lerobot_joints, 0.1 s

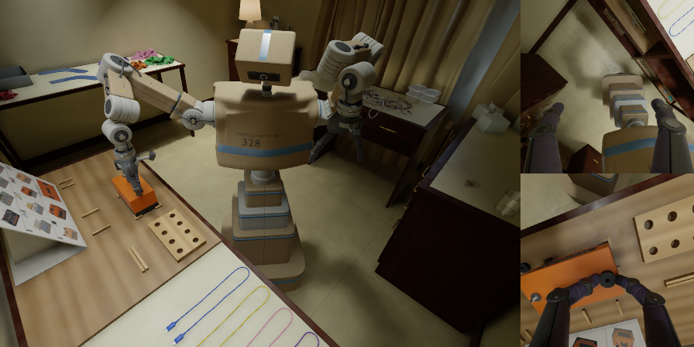R joints 6 126 -2 124 -69 30 109, 261 -480 921, 0 -1 -100, 95 32 0, 18, tips 0 -17 146, 0 18 146. L joints 159 2 -132 77 -84 71 -128, 370 173 1114, 0 0 -100, 0 -100 0, 126, tips 0 75 146, 0 -74 147. Torso joints 382. Base. Camera 965 -116 1556, -77 8 -64, 9 100 2
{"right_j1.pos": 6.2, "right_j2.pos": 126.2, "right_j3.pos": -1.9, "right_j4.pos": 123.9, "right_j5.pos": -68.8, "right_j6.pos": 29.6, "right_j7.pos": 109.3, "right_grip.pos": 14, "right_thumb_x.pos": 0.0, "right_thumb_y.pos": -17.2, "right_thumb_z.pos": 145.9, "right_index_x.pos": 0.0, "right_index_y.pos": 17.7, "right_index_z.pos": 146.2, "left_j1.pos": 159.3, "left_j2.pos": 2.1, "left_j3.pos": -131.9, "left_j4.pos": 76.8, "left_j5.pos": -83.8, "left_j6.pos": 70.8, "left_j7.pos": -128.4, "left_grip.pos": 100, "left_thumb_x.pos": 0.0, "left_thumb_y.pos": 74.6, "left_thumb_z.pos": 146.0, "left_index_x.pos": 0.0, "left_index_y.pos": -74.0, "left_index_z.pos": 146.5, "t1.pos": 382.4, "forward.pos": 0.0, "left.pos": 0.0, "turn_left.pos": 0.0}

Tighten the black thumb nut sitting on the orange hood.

{"right_j1.pos": 6.1, "right_j2.pos": 124.7, "right_j3.pos": -0.7, "right_j4.pos": 122.9, "right_j5.pos": -71.0, "right_j6.pos": 29.7, "right_j7.pos": 137.7, "right_grip.pos": 3, "right_thumb_x.pos": 0.0, "right_thumb_y.pos": -1.2, "right_thumb_z.pos": 139.0, "right_index_x.pos": 0.0, "right_index_y.pos": -3.6, "right_index_z.pos": 137.3, "left_j1.pos": 159.3, "left_j2.pos": 2.0, "left_j3.pos": -131.9, "left_j4.pos": 76.7, "left_j5.pos": -83.8, "left_j6.pos": 70.8, "left_j7.pos": -128.4, "left_grip.pos": 100, "left_thumb_x.pos": 0.0, "left_thumb_y.pos": 74.6, "left_thumb_z.pos": 146.0, "left_index_x.pos": 0.0, "left_index_y.pos": -74.0, "left_index_z.pos": 146.5, "t1.pos": 382.3, "forward.pos": 0.1, "left.pos": 0.0, "turn_left.pos": 0.0}
